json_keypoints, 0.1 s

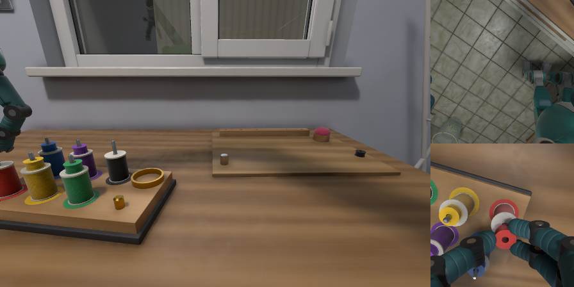R 548 66 111, 1 0 -100, 38 93 0, 11, tips 0 -14 145, 12 14 146, -12 14 147. L 369 379 480, 0 0 -100, 0 -100 0, 126, tips 0 75 145, 12 -74 147, -12 -74 147. Base. Head -34 20. Camera 174 -52 197, 78 -53 -34, -56 -83 0
{"right": {"points": [547.7, 65.7, 231.3, 542.4, 51.3, 111.3, 554.2, 80.0, 111.3], "thumb": [0.0, -13.9, 145.4], "index": [11.5, 14.0, 146.2], "middle": [-11.5, 14.4, 146.7]}, "left": {"points": [369.4, 379.4, 600.1, 369.3, 306.3, 480.1, 369.2, 452.4, 480.1], "thumb": [0.0, 75.1, 145.4], "index": [11.5, -74.1, 146.5], "middle": [-11.5, -74.1, 146.5]}, "base": [0.0, 0.0, 0.000], "head": [-0.593, 0.347]}

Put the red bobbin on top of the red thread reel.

{"right": {"points": [546.9, 66.3, 221.3, 544.6, 56.3, 101.3, 552.2, 74.8, 101.3], "thumb": [0.0, -5.2, 141.8], "index": [11.5, 8.4, 143.7], "middle": [-11.5, 6.9, 144.2]}, "base": [0.0, -0.1, 0.000], "head": [-0.591, 0.347]}
